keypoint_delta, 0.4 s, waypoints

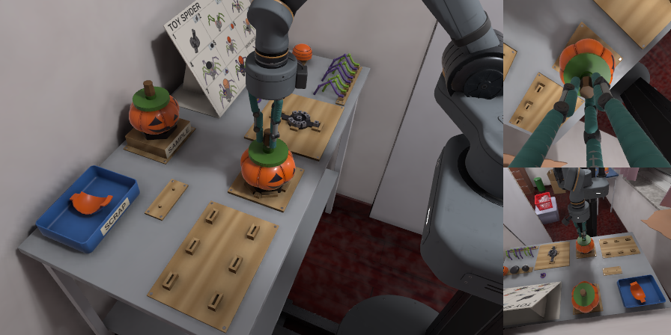R 37 603 672, 0 100 0, 56 0 83, 24. Base. Camera 757, 0 72 69, 100 0 0

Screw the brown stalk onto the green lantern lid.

R500510499514501522486501481 B500500500
